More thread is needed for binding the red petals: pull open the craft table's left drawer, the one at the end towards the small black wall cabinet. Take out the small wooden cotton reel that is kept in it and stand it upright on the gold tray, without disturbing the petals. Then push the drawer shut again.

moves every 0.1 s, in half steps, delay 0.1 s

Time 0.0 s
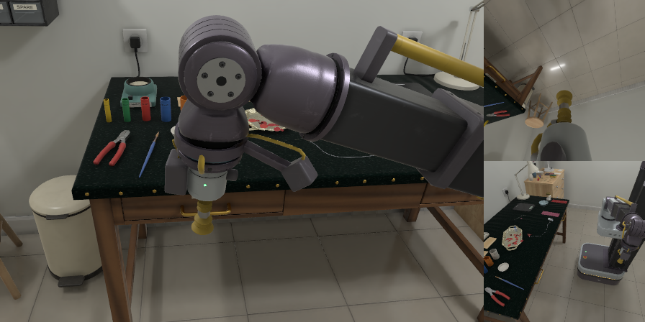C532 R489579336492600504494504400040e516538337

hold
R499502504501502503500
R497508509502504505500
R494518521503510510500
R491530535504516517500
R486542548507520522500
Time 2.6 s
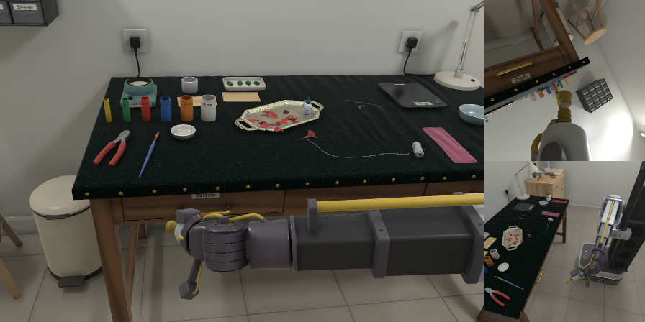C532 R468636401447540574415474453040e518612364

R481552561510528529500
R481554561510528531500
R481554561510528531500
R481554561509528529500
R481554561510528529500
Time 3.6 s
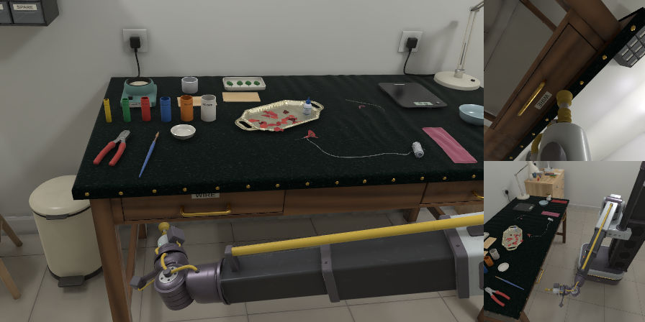C532 R458663432477505597424436486040e492651381

R484536571506518519500
R487522570504512512500
R489510569
R492504557
R496500539
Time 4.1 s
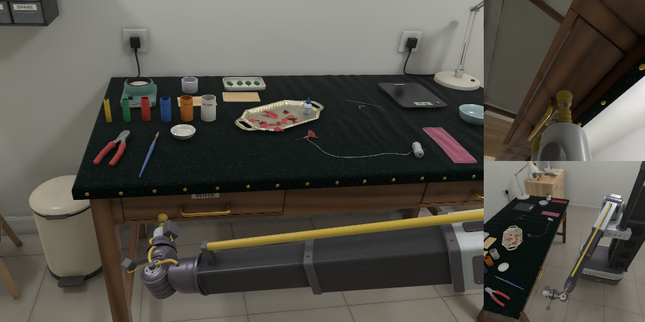C532 R455668447486500599430429490040e485659393

R497498520
hold
hold
hold
R500500504500500500460
R499500508
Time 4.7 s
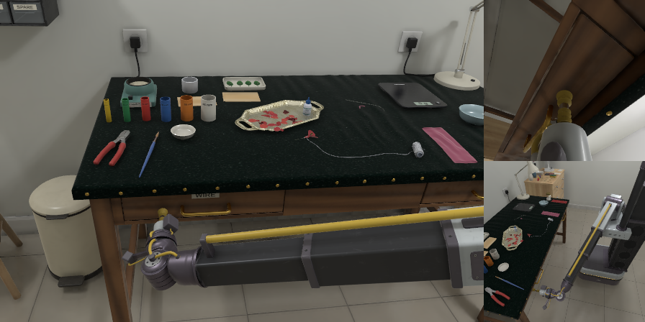C532 R454668451486500599430430490040e484659398

R498500516
R498500523
R497500525
R497498520
R498498512
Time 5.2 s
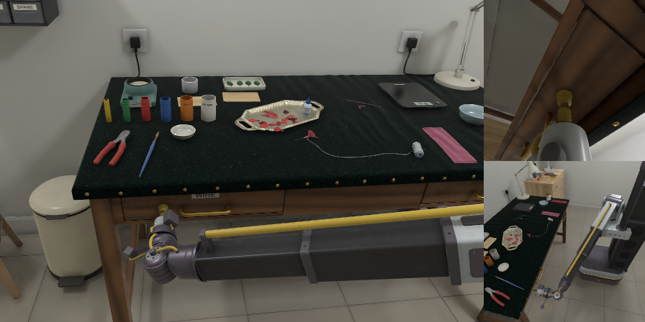C532 R454668456486500599430430490000e483659402

hold
R498498499
R500498489
R504498467
R506498443
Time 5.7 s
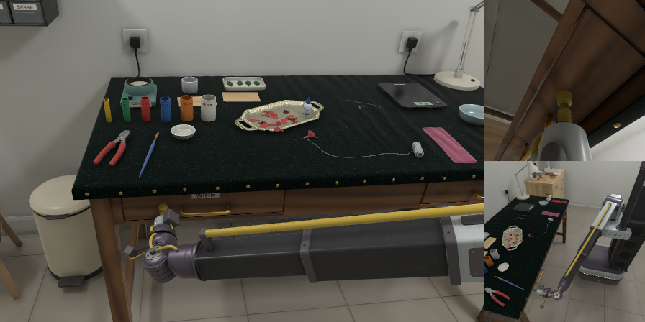C532 R454668455487500599430430490000e483659402

R512498417
R513498402
R514498392
R513498390
R513498390
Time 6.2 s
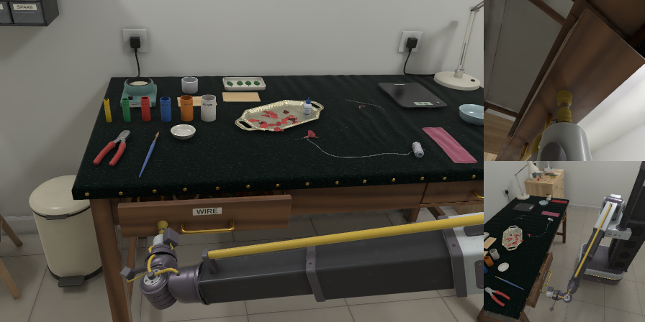C532 R457668434487500599430430490000e486659383

R512500393
R512500393
R513500396
R512500404
R510500416
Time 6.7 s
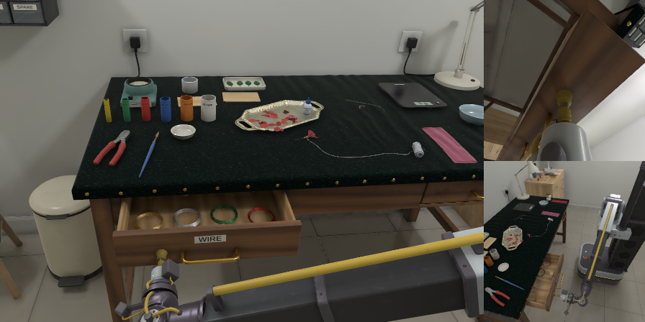C532 R460668411487500599430429490000e490659362

R507500436
R505500453
R503500474
hold
hold
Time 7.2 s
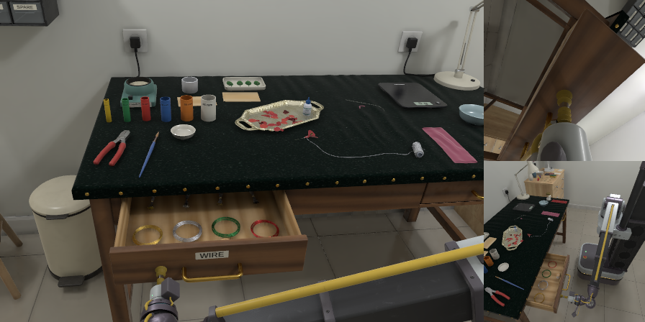C532 R461668403487500599430429490000e491659355

R502498484496502500530
R502494477490502503500
R504488467482504504500
R506482462475506504500
R509476469466510505500
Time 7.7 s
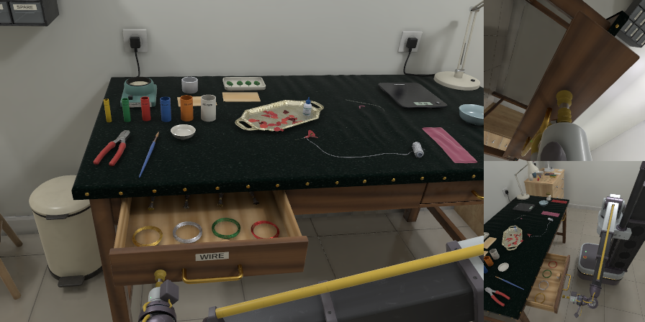C532 R462666397489510599431428500040e490652350

R513468477462510505500
R516458491459510506500
R517456500457510506500
R515452506457512506500
R516452504460512504500
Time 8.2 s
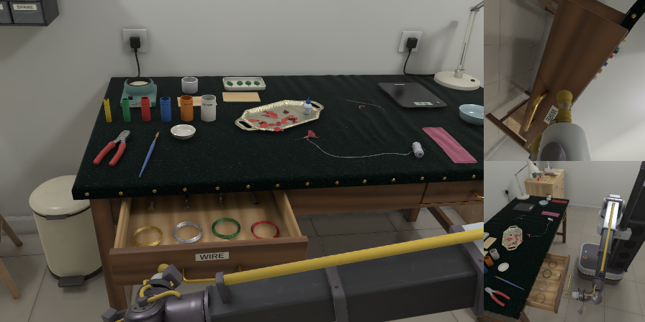C532 R465656395497543590436430531040e491630352

R521458508460510504500
R527464514459510506500
R534472523459510506500
R539480532460510504500
R544486536460510504500
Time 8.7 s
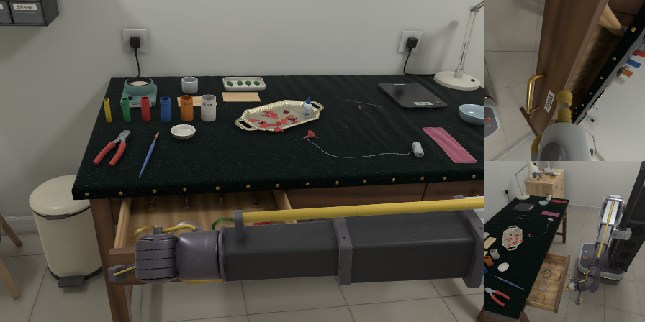C532 R472648400501571570442444559040e496610365

R548488537459510506500
R548488537459512506500
R546492538459512506500
R543500539460510504500
R541506539460510504500
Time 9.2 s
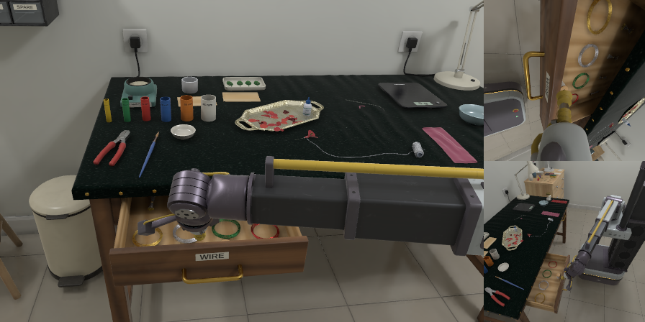C532 R484646409503591541451466580040e507600385

R539516538460510504500
R537524539459510506500
R533528538462510505500
R530526535466510505500
R522520527475508504500
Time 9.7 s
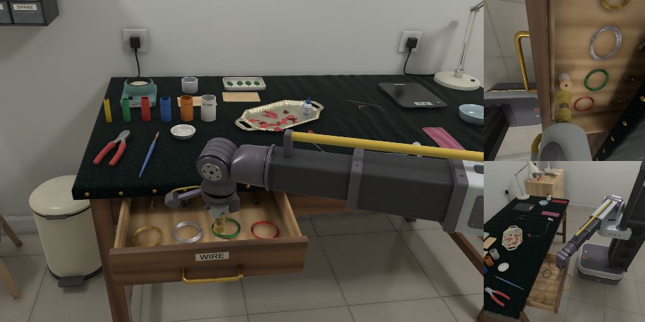C532 R492652418501600508459493591040e515601406

R516512519482504502500
R508506507491502501500
R503502503
hold
hold
R500506500500500500460
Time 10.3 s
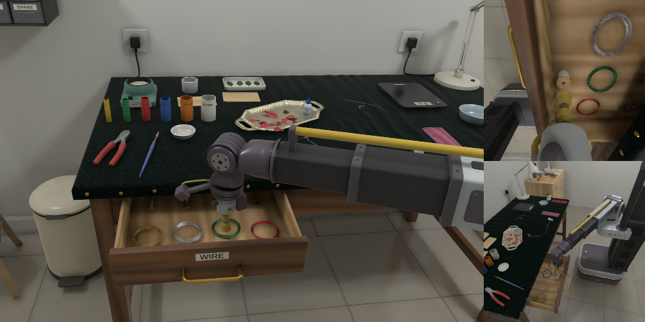C532 R494653421500600500461500592040e518603412

R500514500
R500526500
R501534498
R503540499
R500538500
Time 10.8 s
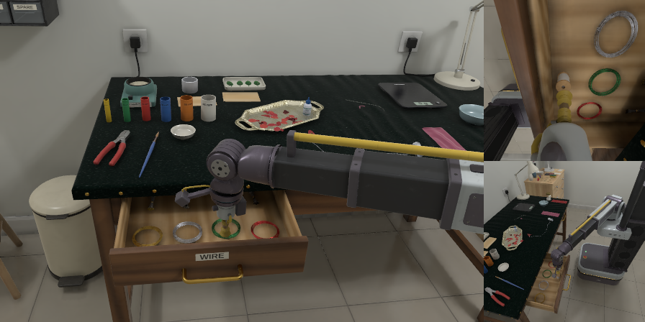C532 R494659421500600500461500592000e518608412

R500532500
R500522500
R500510500
R500502500
R501488503
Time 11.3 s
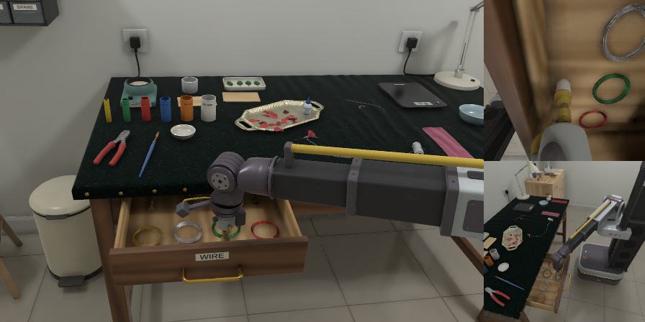C532 R494664421500600500461500592000e517612412

R501470503
R502442507
R501424509
R504410517
R508402520
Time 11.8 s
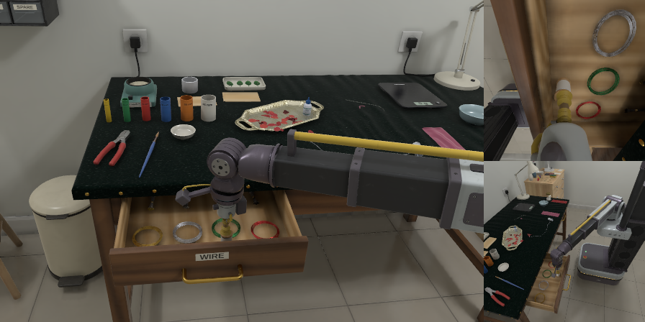C532 R494655422500600500461500592000e518604413

R514400526
R515406529
R513424528
R509446521
R505472510
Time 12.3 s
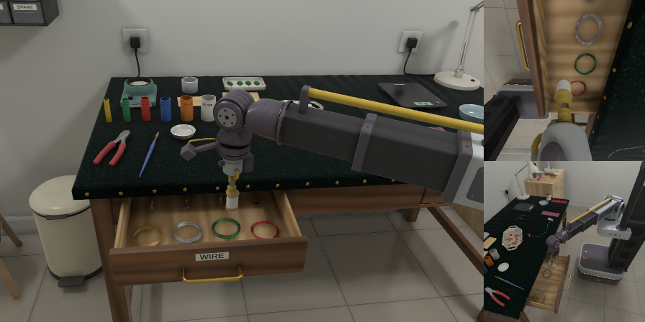C532 R497630429500600500461500592000e521582419

hold
R500498500
hold
hold
R505496510503500503500
R510492525505500508500
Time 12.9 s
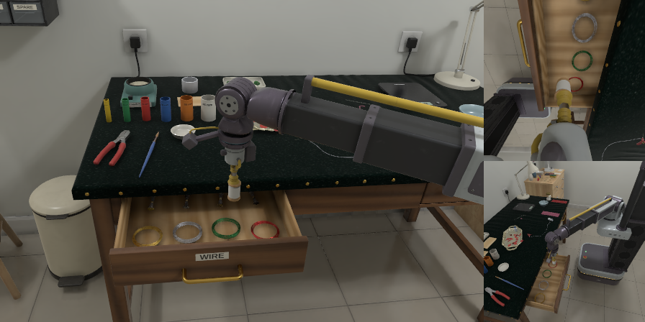C532 R498628429500600500461500592000e521581419

R519484547510500514500
R526478567514500520500
R533472585518500526500
R538468597521500529500
R541468603523500530500
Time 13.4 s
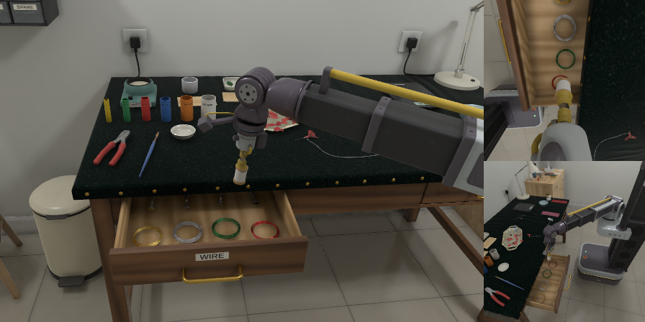C532 R504623445484598511463484591000e535577429

R540474605525500531500
R542482605527500529500
R542490605529502526500
R543494608531502524500
R541498607531502524500
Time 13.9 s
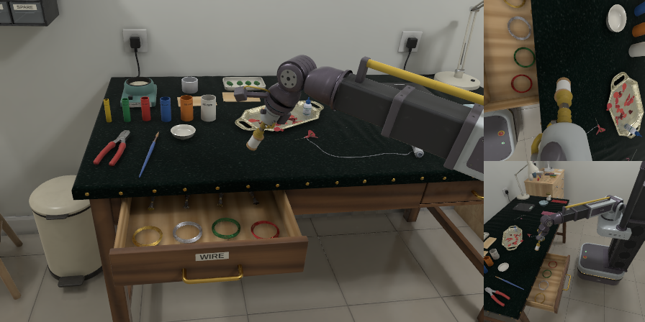C532 R513618468463588529469459586000e551577440

R541498607529502519500
R541500607523504513500
R541500607514504503500
R541500607504504495500
R542500605493502485500
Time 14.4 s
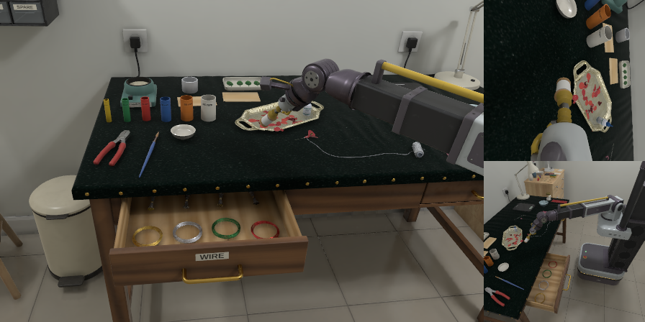C532 R524618498453574547478438575000e565583460

R542500605482502479500
R541500607476502474500
R539500606474502473500
R540500605473500471500
R542500605471500470500
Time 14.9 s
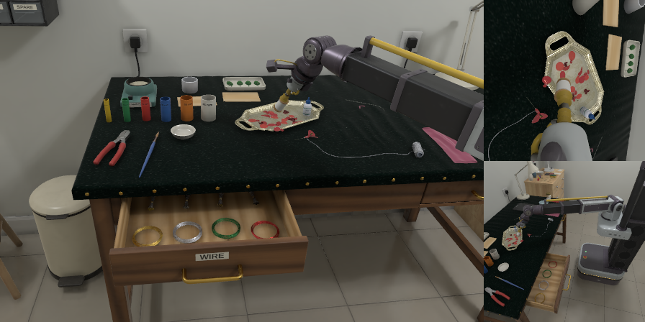C532 R534618525469589534469457584000e564576492

R540502605473500471500
R540506600474500473500
R535514590475500476500
R533524583476502478500
R525532569478500483500
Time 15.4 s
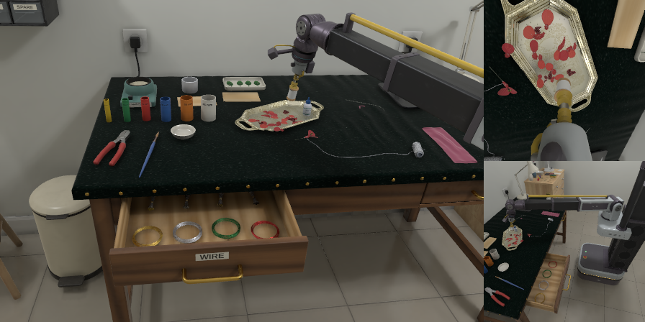C532 R543619547489598514462483591000e561573519

R522534555483500487500
R514528537488500491500
R509520522493500495500
R505508510496500499500
hold
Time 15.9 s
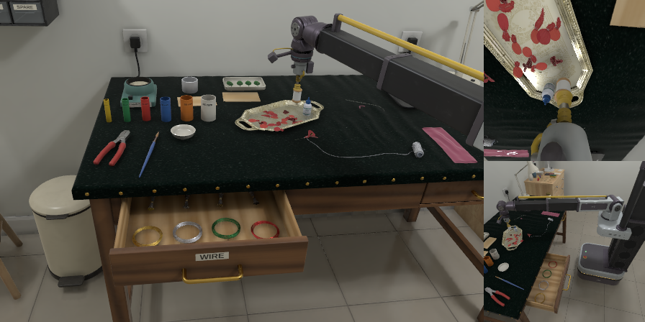C532 R547626560500600501461499592000e560579538

hold
hold
R500504500
R500512500
R501522498
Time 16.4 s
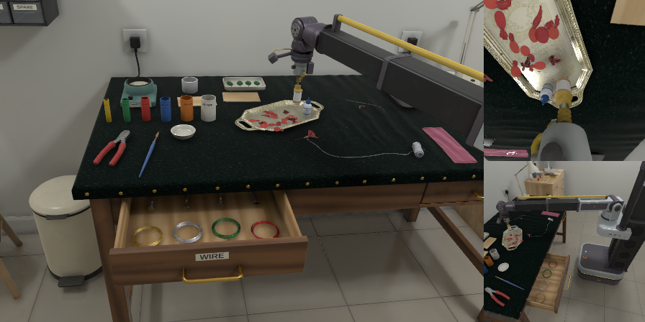C532 R548628560500600500461500592000e560580539

R501528498
R501530498
R500526500
R500518500
R500510500
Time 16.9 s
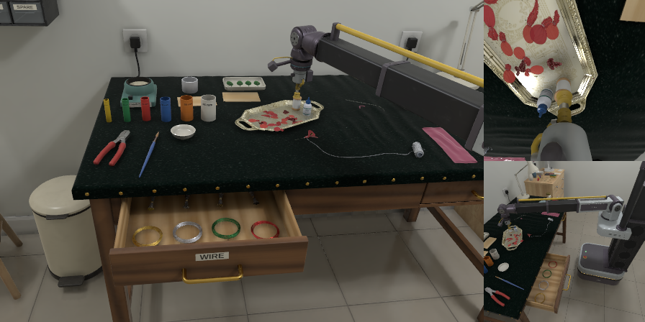C532 R548634560500600500461500592000e560586538

hold
hold
R500504500500500500530
hold
hold
hold
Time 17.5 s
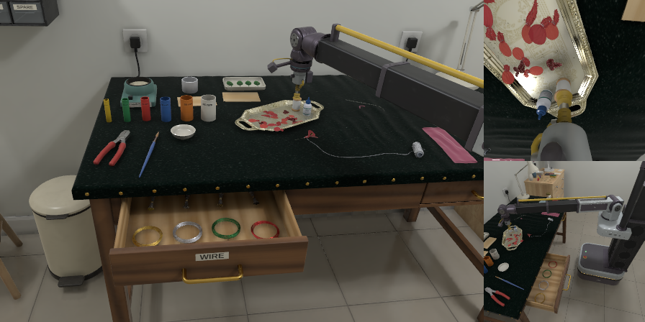C532 R548634560500600500461500592040e560586538

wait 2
R500500500
R500498500
R499490497
R498478495502500501500
R491460484506500500500
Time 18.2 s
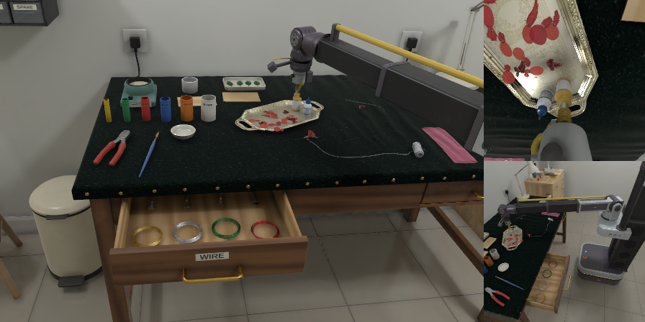C532 R547632560500600501461499592040e560584538

R484446468513500500500
R473442447520500503500
R463446427528500504500
R452460410533500504500
R448476400535500504500
